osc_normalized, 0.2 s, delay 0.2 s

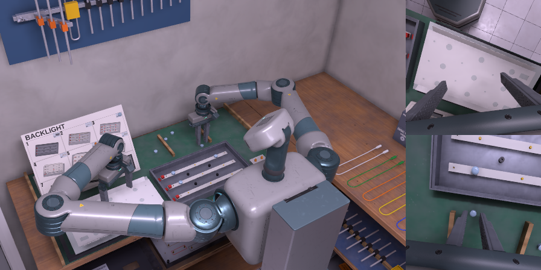R 687 -132 46, 0 1 -100, -1 100 1, 28. L 483 362 128, 0 0 -100, -50 87 0, 128. Base. Camera -651 701 1393, 65 -41 -64, -51 -86 2

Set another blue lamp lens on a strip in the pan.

[0.000, 0.000, 0.000, 0.000, 0.000, 0.000, 0.56, 0.000, 0.000, 0.000, 0.000, 0.000, 0.000, -1.00, 0.000, 0.000, 0.000]
